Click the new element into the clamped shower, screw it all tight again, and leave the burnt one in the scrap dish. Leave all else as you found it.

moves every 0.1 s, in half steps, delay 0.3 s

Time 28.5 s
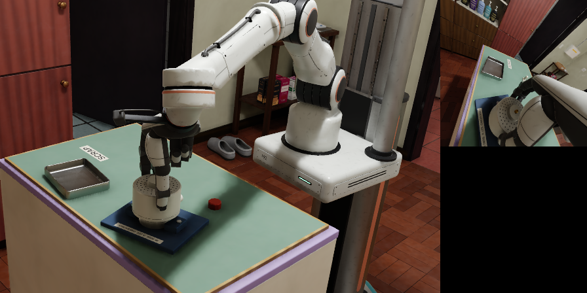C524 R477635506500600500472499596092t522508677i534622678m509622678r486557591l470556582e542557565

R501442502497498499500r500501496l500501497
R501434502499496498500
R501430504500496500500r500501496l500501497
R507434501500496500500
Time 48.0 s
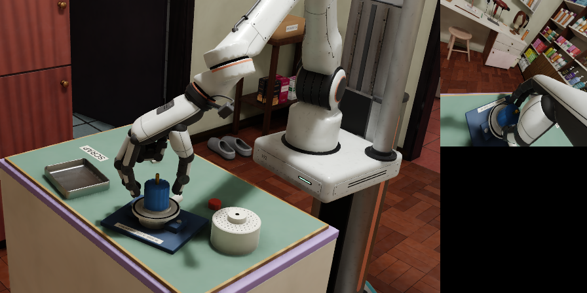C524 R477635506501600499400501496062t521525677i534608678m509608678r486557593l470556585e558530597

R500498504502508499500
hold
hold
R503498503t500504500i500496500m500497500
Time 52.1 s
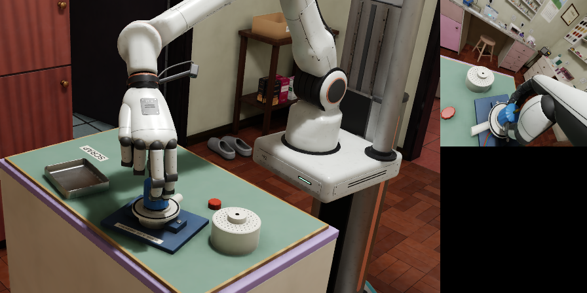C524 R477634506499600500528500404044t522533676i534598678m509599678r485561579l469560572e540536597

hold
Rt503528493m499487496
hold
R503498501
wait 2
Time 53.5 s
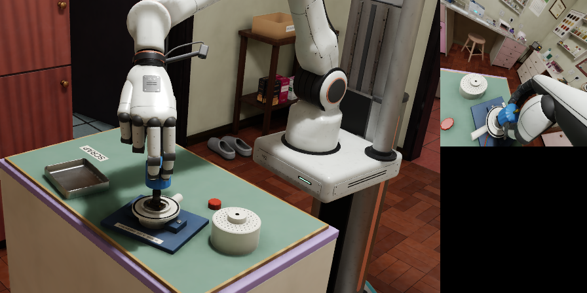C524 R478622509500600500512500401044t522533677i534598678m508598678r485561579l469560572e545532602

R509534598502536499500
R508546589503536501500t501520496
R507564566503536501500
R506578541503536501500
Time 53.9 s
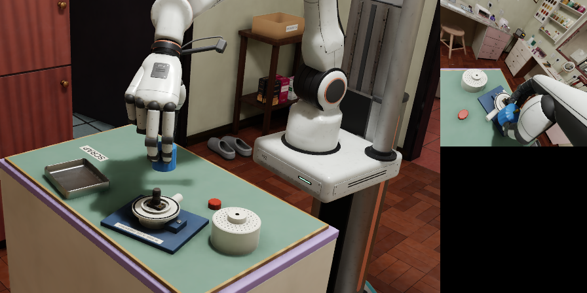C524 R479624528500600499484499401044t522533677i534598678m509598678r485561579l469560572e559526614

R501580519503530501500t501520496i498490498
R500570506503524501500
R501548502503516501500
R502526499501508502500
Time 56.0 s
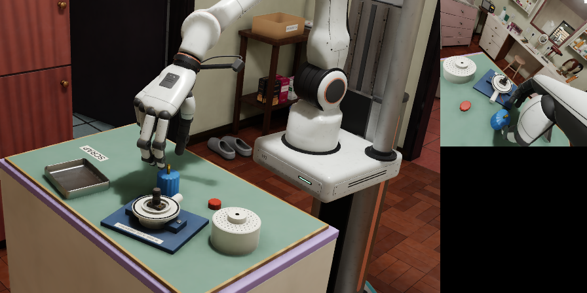C524 R480633541499600500447500415060t522526677i534607678m509607678r486558587l469556579e571524623

R501498502r500500503l500500502
R500496500t500504500i500496500m500497500r500499503l501499503
R499492487500498500500t500509500i500491500m500491500
R498488468500494500500t500513500i500487500m500488500
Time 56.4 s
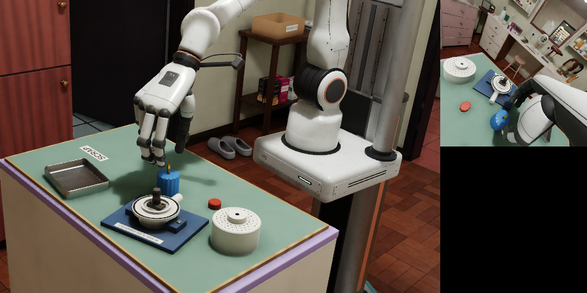C524 R480632541500600500447500415060t522526677i534607678m509607678r486558591l469556582e571524623

R496484441500490500500t500512500i500493500m500489500
R495484422500488500500t500504500i500494500m500495500
R494486410498486501500i500498500m500499500
R495490407497486499500t500504499i500495499m500497499r500500499l500501499
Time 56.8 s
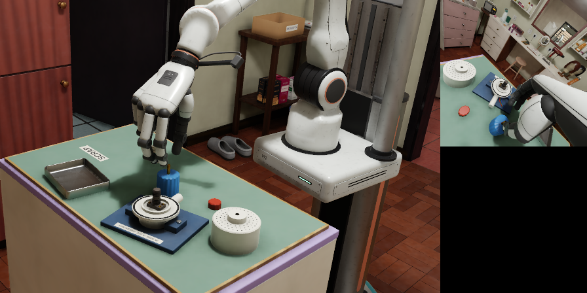C524 R479631538500600500449500414043t522534677i534598678m509598678r486557594l470555584e569524622

R494500410497486499500t500502500i500499500m500498500r500500499l500501500
R494514416498486501500t500505499i500497499m500498499
R496532448496488501500t499500500i500501500m501500500r500500501l500500501
R499540481496492501500
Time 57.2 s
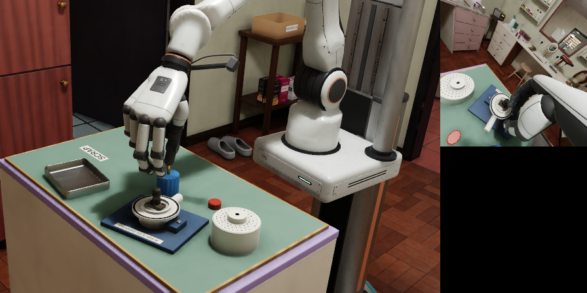C524 R478628516500600501459501409030t522541677i534591678m509592678r486557594l470556584e560526613

R500532500496496501500
R501520504t500499500
R499508503498498501500
Rl501500500
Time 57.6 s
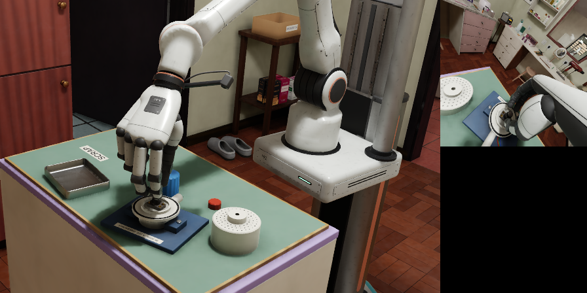C524 R477634506500600501466501406028t521542676i534591678m509591677r486557594l469556585e553529604

hold
hold
Rt500504500i500496500m499496500
R503498503
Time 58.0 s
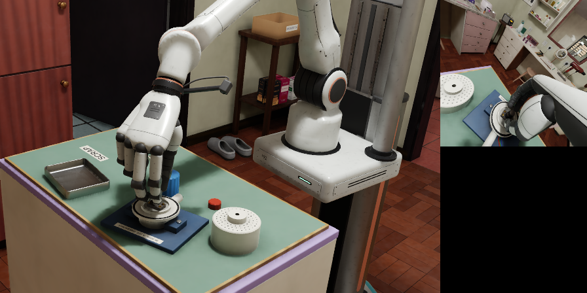C524 R477637506500600500468500405029t521541676i534592678m509591678r486557594l469556585e552530603

Rt500504500i500495500m500495500
Rt500504500i500495500m500496500
Ri500495500m500496500
Rt500504500i500495500m500495500
Rt500504500i500495500m500496500
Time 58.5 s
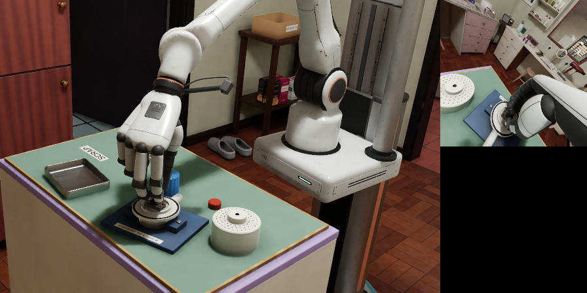C524 R478637506500600500468500405020t521545676i534587678m509586678r486557594l470556585e552530603

Rt500504500i500495500m500499500
Rt500504500i500495500m500501500
Rt500504499i499498499m500497499r500500499
R501492502t501513496i498494498m500492497r500500496l500500497
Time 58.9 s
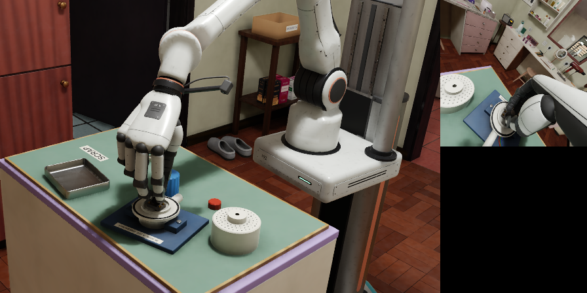C524 R478637506500600500468500405011t521550677i534581678m509582678r486557594l470556585e552530603

R501488502t502518493i498492496m499489495l501500496
R501482502t502519493i498490496r500500496
R501478502t502521493i498489496m499489495r500500496l501501496
R501478502t502522492i497489496m500488495r500500496
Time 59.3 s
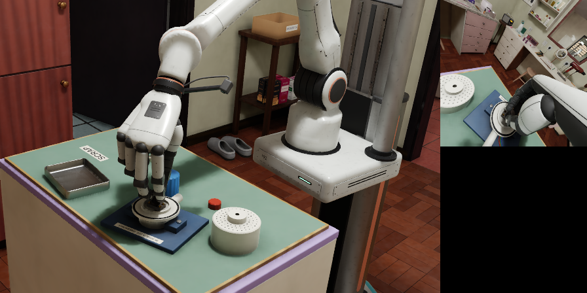C524 R478637506500600500468500405008t521552676i534579678m509582678r486557592l470556583e552530604

R499488503r500501496l501501497
Rr500501496l500501497
Rm499488494r500501496l500501497
hold
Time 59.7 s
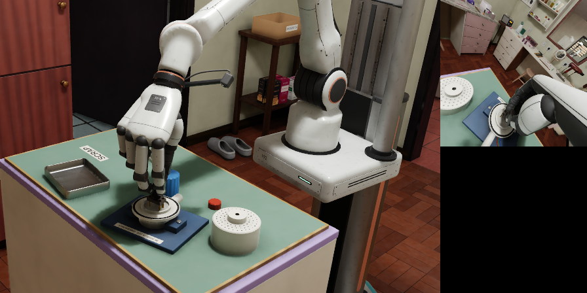C524 R478633506499600500468500405006t522553676i533579678m509581678r486557587l470557578e553529604

Rr500501497l500501497
R501494504t501520493m500490496r499501497
R497482508t501516494i499491496m500492496r499501497l500501498
R484470515t500514495i499493497m500493497r499502498
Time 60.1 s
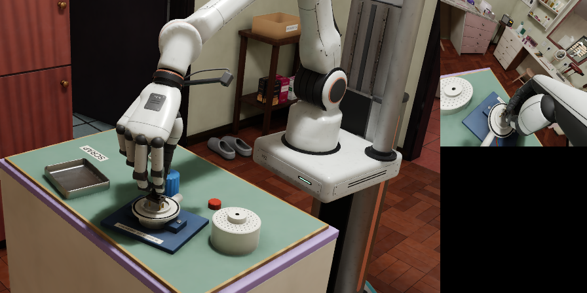C524 R477633506500600500468500405006t522553676i533579678m509581677r486558583l470558575e553529604

R459470532t500508498i499496499m500495498l500501499
R437476551499500498500t500507498r500502499
R426488562499502498500r500502499
R422494564t500508497
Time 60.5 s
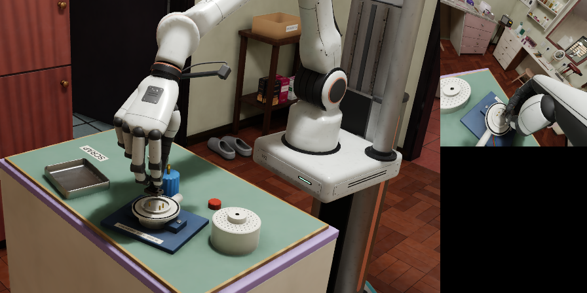C524 R475629508499600500468500405006t522553676i534579677m509581678r485559580l469559573e553529606

R423496561t500509497i499495498
R421498562t500511497i499494498m499493497
R423498561t500510497
R424500563
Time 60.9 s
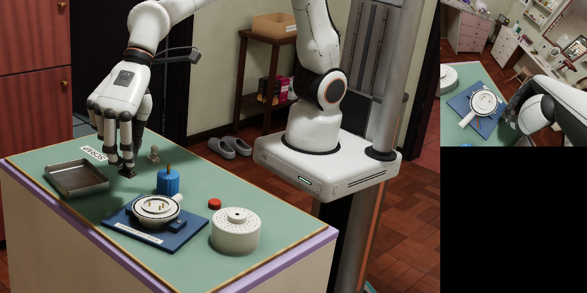C524 R458627521500600500467500406007t522552676i534579678m509581678r486561579l469560572e548530607

R426510562m500494498
R429522559
R438540549
R450554542
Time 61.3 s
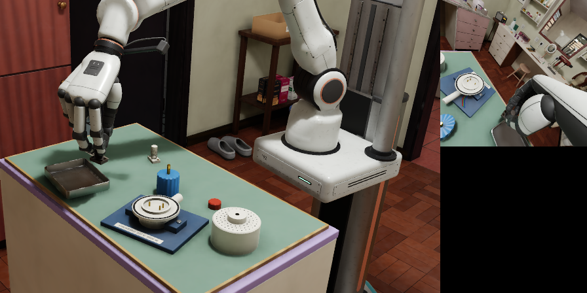C524 R440627534500600500467500405007t522552676i534578678m508581678r486561579l469560572e538534608

R468558528
R483550516
R494542507
R499534503
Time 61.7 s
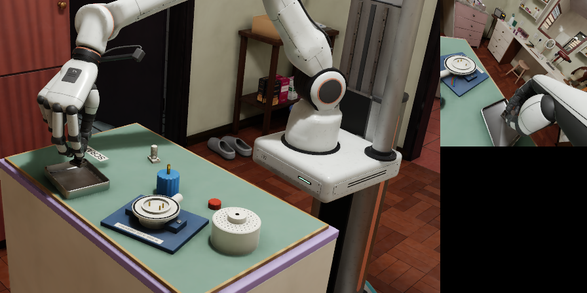C524 R427637545501600500467500405007t522552676i534578678m509581678r486561579l469560572e527540609

R503526501
R503516501
R502508499
hold
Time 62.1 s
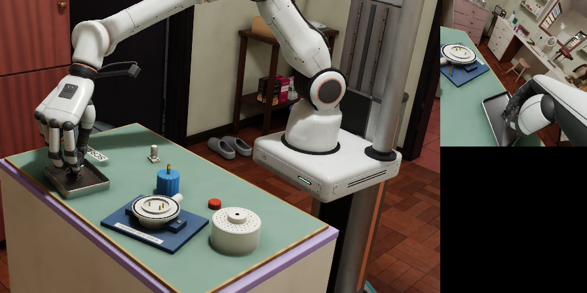C524 R425646546500600500467500406007t522552676i534578678m509581678r486561579l469560572e522543608

Rt499510498
hold
Rt499508498i499497499m500496498
R505504502t500503499i500499500m500499500
R505502502t500499499i500501500m500501500
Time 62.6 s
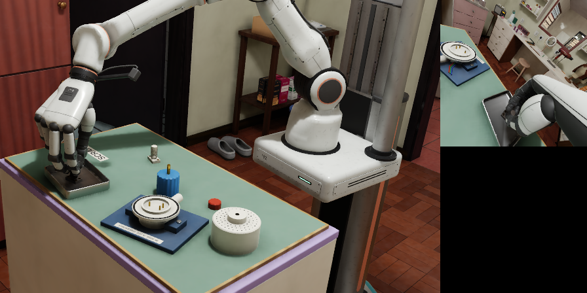C524 R425647545500600500467500406007t522552676i534578678m508580678r486561579l469560572e522544608

R503500501t500498500i500501500m500501500
R503496501t500498500i500502500m500502500
R503480501t500498500i500503500m500503500
R506462504t500495500i500508500m500507500r500499502l500499502
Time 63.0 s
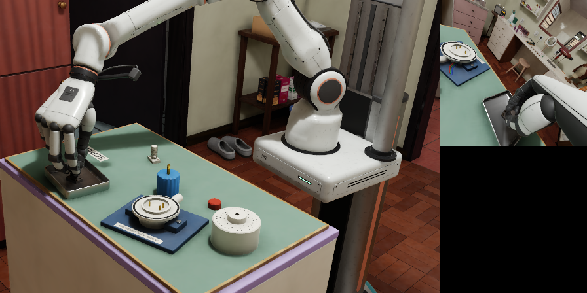C524 R425647546500600500467500406009t521550676i534579678m508581678r486561579l469560572e522544608

R516446513t500492500i500513500m500511500l501496504
R530444527t500494500i500510500m500508500r500497509l500498504
R550452545i500504500m500503500r500498506l501498507
R568466557r500496506
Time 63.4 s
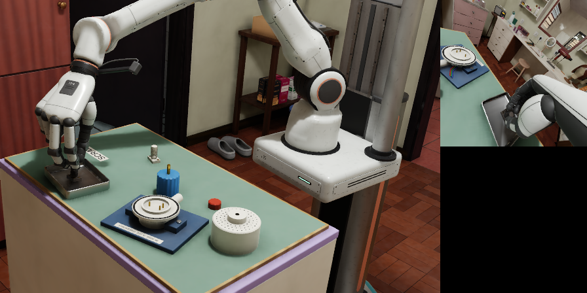C524 R426642546500600500467500406019t521546676i534585678m508587678r486560580l468559573e523542609

R577480564r500498505
R578492566l501500502
R578498566r500500503l501500502
R578502566r500501502l500500502
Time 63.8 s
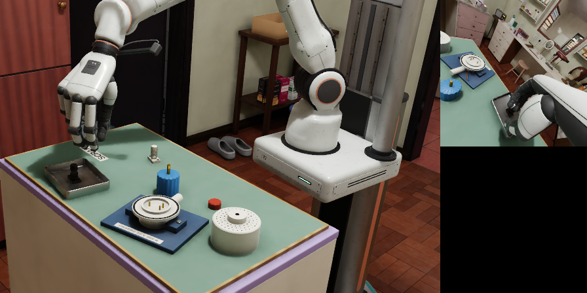C524 R438633556499600499467499406029t521542676i534592678m508592678r486556588l469556580e535534614

R578514566r500501502l500500502
R575524563501498497500r500501502
R561530551l501499501
R543532537l501499501
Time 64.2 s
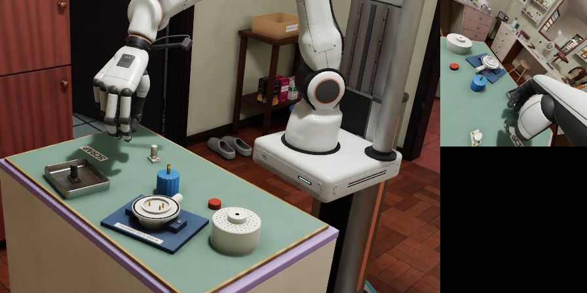C524 R454633571498600499467499406029t521542676i534592678m508592678r486556592l469556583e552527621

R523526521
R509518507
R503510501
hold
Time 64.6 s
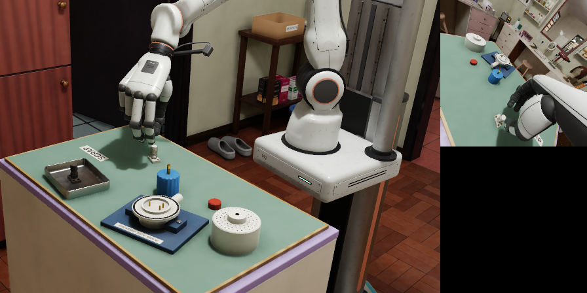C524 R465639581498600499467499405029t521542676i534592678m508592678r486557594l470556584e561525624

R501500502
hold
hold
hold
hold
